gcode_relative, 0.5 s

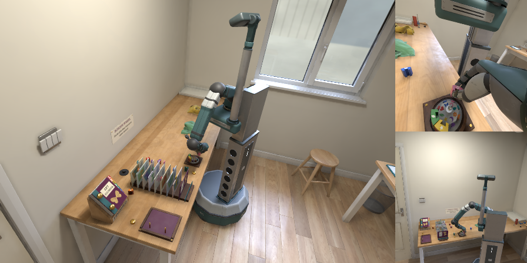R 31 391 78, 43 -21 -88, -37 -93 4, 9, tips 15 33 125, 20 57 126, 4 58 126. Base. Camera -641 1326 967, 51 -67 -53, -76 -65 9

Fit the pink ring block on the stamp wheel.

G91 G1 X1.2 Y1.1 Z-9.6 A0.0 B0.0 C0.0 S0.0
